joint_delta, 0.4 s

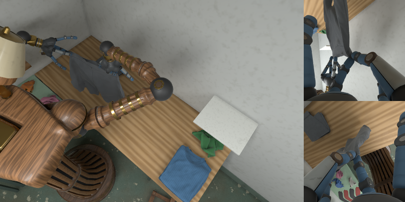R joints 55 109 -87 129 -82 76 75, 565 -169 1381, 17 3 -99, -99 0 -17, 0, tips 0 -9 181, 129 0 171, 1 7 182, -115 0 177. L joints 86 82 -89 138 -86 43 115, 566 189 1390, 43 -70 -58, 52 71 -48, 0, tips 0 3 178, 116 0 177, -2 -15 176, -116 0 177. Torso joints 593. Base. Camera -144 -686 2520, 47 15 -87, 40 -91 6

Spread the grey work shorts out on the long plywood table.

R483481514498486542516501t500535473i500500499m499447457r500500500 L527474479512471473526500t500471477i500500500m502539470r500500500 B500500500
